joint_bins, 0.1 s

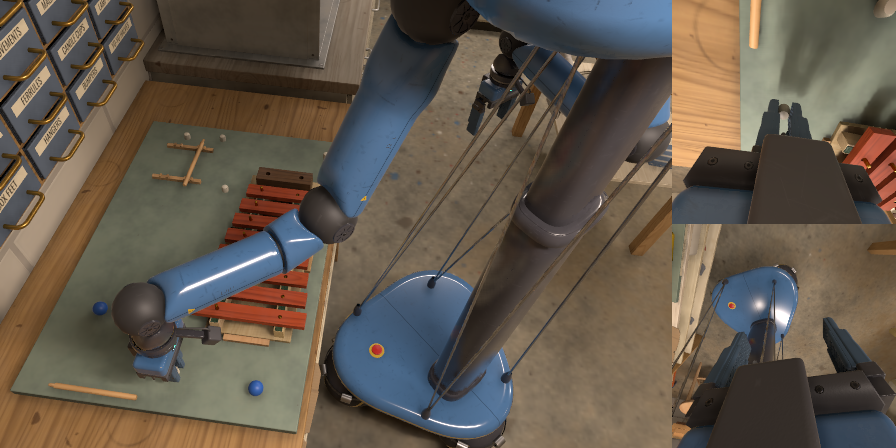R joints 3 -40 142 0 -102 1, 195 -223 127, 0 0 -100, -7 -100 0, 94. L joints 86 18 78 0 -95 -41, 116 683 61, 0 0 -100, 70 -71 0, 15. Torso joints 770. Base. Camera -307 695 930, 46 -41 -79, -62 -79 4

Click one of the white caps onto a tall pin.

127 128 128 128 128 129 255 124 120 146 128 119 132 0 128 128 128 128
